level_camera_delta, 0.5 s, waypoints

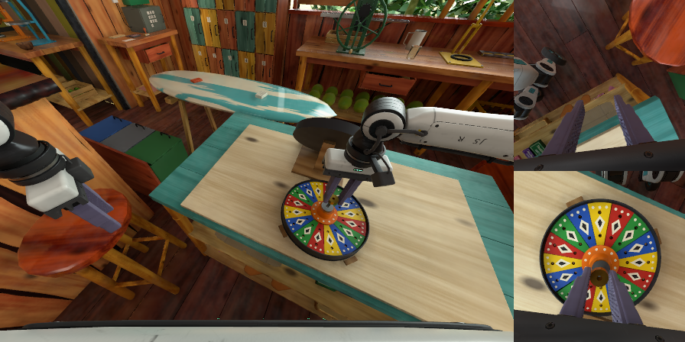R 222 426 266, 0 100 0, -98 0 20, 29. L -348 374 183, 0 100 0, -70 0 72, 50. Base. Head 0 49. Camera 557, 0 75 66, 100 0 0

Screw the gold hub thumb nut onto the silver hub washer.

R497505500500499500471 B500500500
